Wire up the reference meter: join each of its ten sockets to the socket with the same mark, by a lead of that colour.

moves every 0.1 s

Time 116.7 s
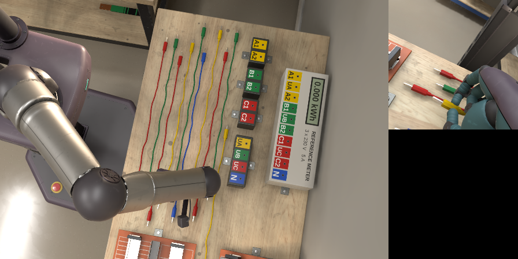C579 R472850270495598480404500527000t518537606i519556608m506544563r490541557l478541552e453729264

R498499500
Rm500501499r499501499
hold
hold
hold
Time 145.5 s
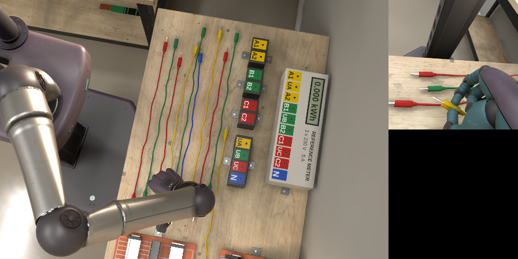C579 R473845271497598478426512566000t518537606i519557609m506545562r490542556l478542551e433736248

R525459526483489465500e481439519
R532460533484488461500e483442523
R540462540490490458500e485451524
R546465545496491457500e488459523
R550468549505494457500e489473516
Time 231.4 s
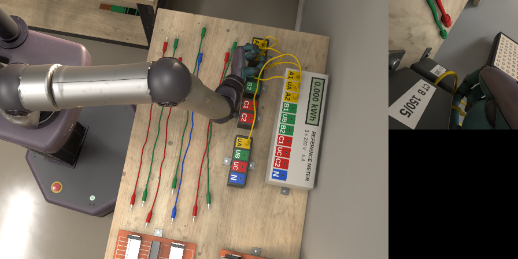C579 R547839374589519541457507590000t517537606i519556608m507545563r490543556l478542551e483741322

Rt501499500i500502498m500498508r500498507l501498506
R496498498500500500500t500493500i499508499m500500507r500498508l501498507
R490494493500499501500t500491501i499509500m500500503
R483489485499498503500t500491501i499508500m499500502r500499503l500499503
R474483469496494508500t500497500i500503500m499500504r500500502
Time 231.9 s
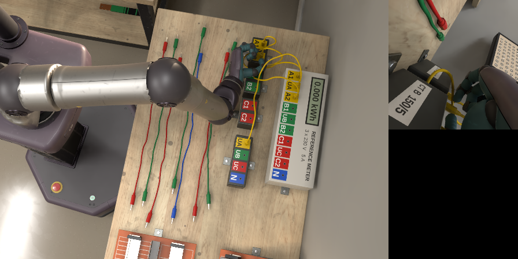C579 R545837372589520542456507590011t517529607i517565608m507544571r490541565l479539559e483739321

R468481453492489514500t500501500i500499500r500500501
R466482439488485520500m500500502r500500501
R468485431485482524500t500501500
R470488428482480525500
R473491427480479525500
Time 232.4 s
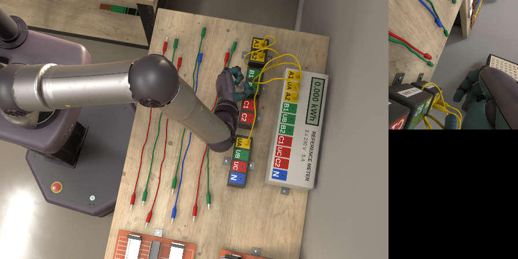C579 R531832350570548553438506578010t518529607i518565608m506543574r490540566l478539559e477724318

R475494427477479524500
R477497428476479522500
R479499430475479521500
R480501431474479519500
R481502432472478518500
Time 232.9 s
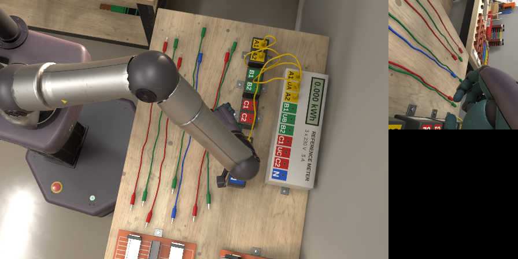C579 R520832321535581547416504554010t517529607i518565608m506543574r490540566l478539559e477724320

R481504433471478516500
R482506434471478514500
R482509435470478512500
R483512435470478509500e509531530
R483516436469478507500e509541543
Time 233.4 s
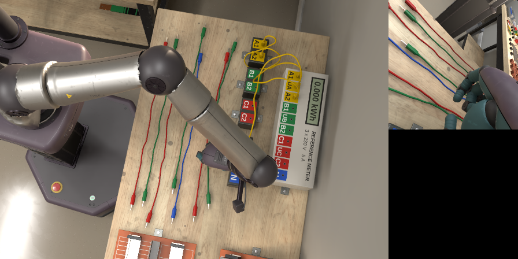C579 R511836293507598517403502525010t517529607i518565608m506543574r490540566l478539559e481732326

R485521438469478505500e509553548
R486526443471480504500e506558545
R490529456477484502500e504556534
R493528471485489501500e501545523
R496521485
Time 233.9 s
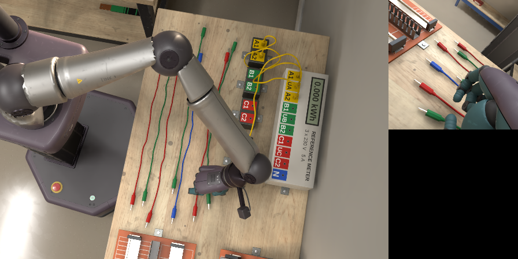C579 R506846271501599483400501500010t517529607i518565608m506543574r490540566l478539559e484752342

R497511493496497500500
hold
hold
R499500500
hold
hold
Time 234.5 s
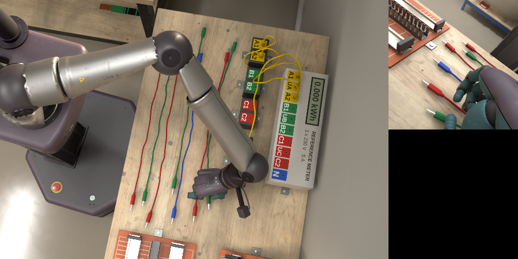C579 R505849270501598479400500497010t517529607i518565608m506543574r490540566l478539559e484756343

R499504500
R500509500
R500518501
R501525501
R501526501
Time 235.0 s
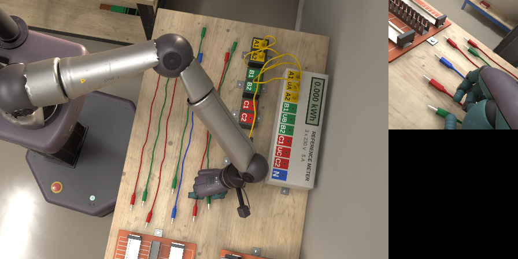C579 R506854270501598479400500497010t517529607i518565608m506543574r490540566l478539559e484759343

R500521500500500500500
R499513499
hold
hold
Rt500504500i501495500
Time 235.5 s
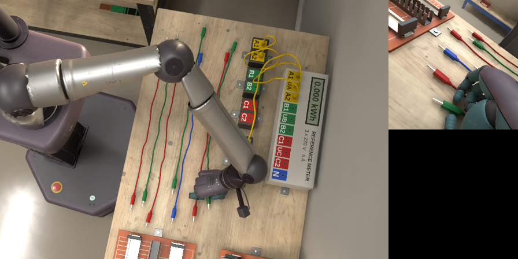C579 R506859270501598479400500497010t517529607i518565608m506543574r490540566l478539559e484763341

hold
Ri501495500
Rt500502500i500495500
Rt500502500i500495500
Rt500502500i500495500
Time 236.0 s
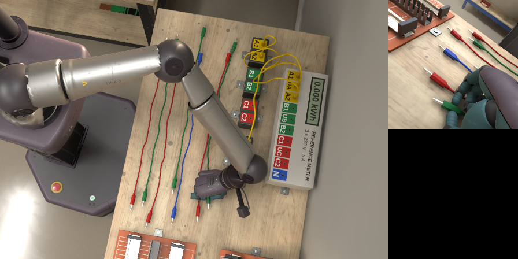C579 R506859270501598479400500497002t517534607i518558608m506543574r490540566l478539559e484763341

Rt500503498i501495498
Rt502515491i503485490m500500498r500500498l501501498
Rt504524483i506477482m500500497r500500497
Rt504527481i506475479m500500497l501500497
R499498500m500500497r500500497l500500498
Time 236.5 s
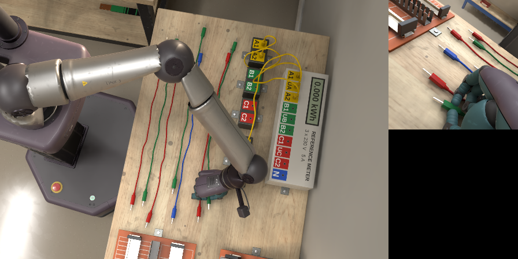C579 R506859270501598479400500497000t518536605i519555608m506543571r490540564l479540557e484763341

R499490500i506475480m500500497r500500497l500500498
R499480500m500500497r500500497l500500498
R499473499m500500497r500500497l501501498
R499471499
R499479499i506474479m500500497r500501497l500501498
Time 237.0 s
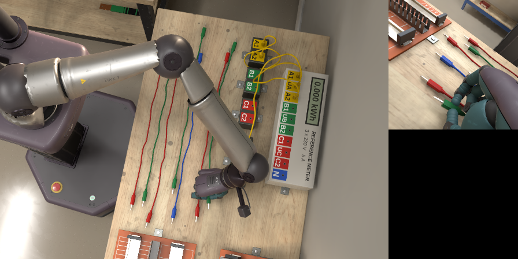C579 R506852270501598479400500497000t518537606i519556608m506544567r490540560l479540554e484759343

R499488500
hold
Rm500501498r499501498l500501498
R499499499
hold
